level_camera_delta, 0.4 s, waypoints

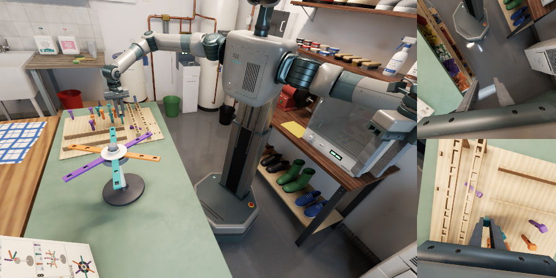R -478 637 1013, 0 100 1, -85 1 -53, 17. L 445 322 340, 1 100 0, 100 -1 5, 44. Base. Camera 1595, 6 60 79, 100 -10 0

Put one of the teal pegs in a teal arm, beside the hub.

R500439498499500500492 L500500500 B500500500
